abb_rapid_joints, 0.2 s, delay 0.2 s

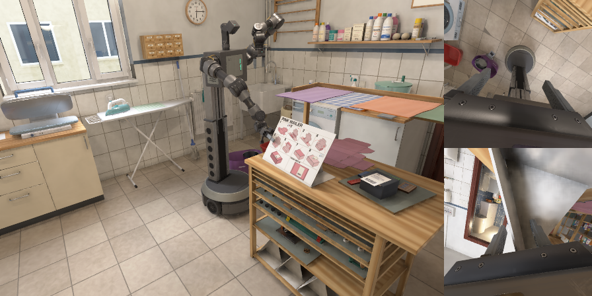R joints 74 15 -146 58 -22 -66 -38, 738 -383 974, 86 -47 -19, 33 80 -50, 49. L joints 140 20 -91 137 -61 43 -142, 297 108 1364, 0 0 -100, 0 -100 0, 110. Torso joints 924. Base. Camera 1485 -1759 1609, -61 69 -40, 77 64 -6
T_ROB_R: MoveAbsJ [73.7,15.3,-145.7,57.9,-22.1,-66.4,-37.8], vmax, fine, tool0;
T_ROB_R: g_MoveTo 49.4;
T_ROB_L: MoveAbsJ [140.4,20.3,-90.9,137.3,-60.9,42.8,-141.7], vmax, fine, tool0;
T_ROB_L: g_MoveTo 110.0;
Set_torso [923.9];
Set_base [0.0,0.0,0.0];

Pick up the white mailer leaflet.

T_ROB_R: MoveAbsJ [73.7,15.3,-145.6,58.0,-22.2,-66.4,-37.8], vmax, fine, tool0;
T_ROB_R: g_MoveTo 0.3;
